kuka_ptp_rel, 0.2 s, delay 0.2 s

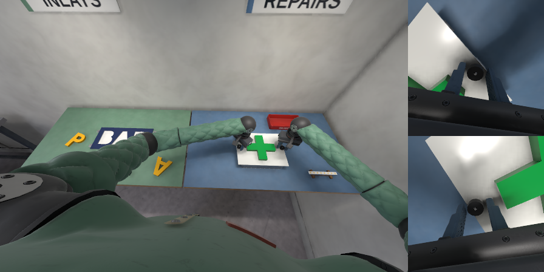R joints 29 47 -48 98 52 -86 41, 703 -348 66, 0 0 -100, 7 100 0, 37. L joints 41 17 -70 94 43 -94 26, 654 -89 65, 0 0 -100, 66 75 0, 37. Torso joints 930. Base. Camera 135 11 859, 56 13 -82, 22 -98 0

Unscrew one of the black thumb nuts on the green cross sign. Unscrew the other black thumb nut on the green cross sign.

R: PTP_REL {A1 -2.84, A2 -2.48, A3 4.91, A4 0.07, A5 -3.04, A6 -2.76, A7 23.25}
L: PTP_REL {A1 3.87, A2 0.75, A3 -4.97, A4 0.09, A5 3.34, A6 3.07, A7 -23.10}
